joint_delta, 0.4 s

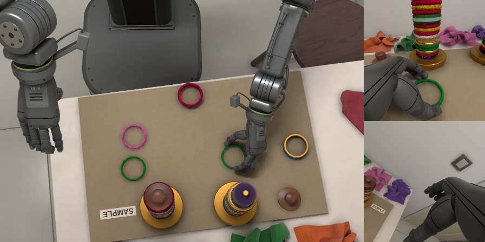R joints 132 28 -115 96 -88 67 -113, 563 -80 468, 0 0 -100, 100 0 0, 81, tips 13 -10 103, 18 89 104, 3 90 105, -11 90 102, -24 88 86. L joints 12 45 -36 83 35 -17 62, 545 266 22, 27 -57 -78, -93 -36 -6, 57, tips 13 -5 104, 20 -71 105, 6 -77 105, -8 -34 52, -18 -33 47. Torso joints 799. Camera 802 122 1370, -25 1 -97, 2 100 1

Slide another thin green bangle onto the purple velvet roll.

R500500500501500500500500 L495518521546497463514484t500494500i500501500m500506500r500499498l500499499
